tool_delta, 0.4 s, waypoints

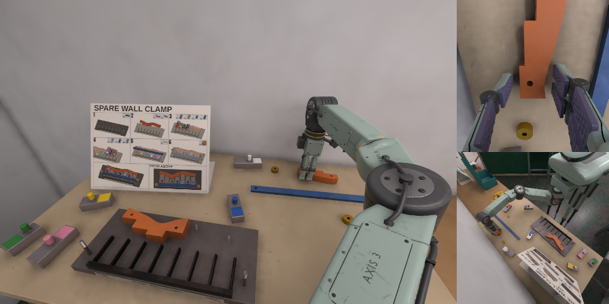R 289 449 573, 0 100 -1, -17 -1 -99, 52. Base. Camera 480, 0 54 84, 100 0 0

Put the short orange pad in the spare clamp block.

R500500500500500500456 B500500500
